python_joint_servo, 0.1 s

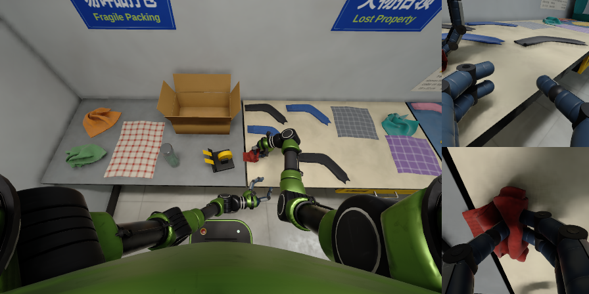R joints 13 11 69 51 -85 81, 534 -213 838, 4 19 -98, -20 -96 -19, 7, tips 0 -12 147, 12 11 148, -12 12 149. L joints -55 6 39 134 -50 -56, 350 -233 846, 67 -74 -9, -74 -67 0, 46, tips 0 32 145, 12 -31 147, -12 -31 146. Torso joints 760. Base. Head 0 62. Camera 97 -1 1747, 47 0 -88, 0 -100 0
right.servo_j([0.230, 0.197, 1.200, 0.894, -1.479, 1.421])
right.gripper.move(0.007)
right.move_thumb(0.000, -0.012, 0.147)
right.move_index(0.012, 0.011, 0.148)
right.move_middle(-0.012, 0.012, 0.149)
left.servo_j([-0.951, 0.113, 0.675, 2.345, -0.878, -0.986])
left.gripper.move(0.046)
left.move_thumb(0.000, 0.032, 0.145)
left.move_index(0.012, -0.031, 0.147)
left.move_middle(-0.012, -0.031, 0.146)
torso.move(0.760)
base.move(0.000, 0.000, 0.000)
head.move(0.000, 1.084)

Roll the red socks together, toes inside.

right.servo_j([0.206, 0.194, 1.226, 0.842, -1.475, 1.453])
right.gripper.move(0.000)
right.move_thumb(0.000, -0.008, 0.146)
right.move_index(0.012, 0.002, 0.147)
right.move_middle(-0.012, 0.010, 0.147)
left.gripper.move(0.047)
head.move(0.003, 1.083)
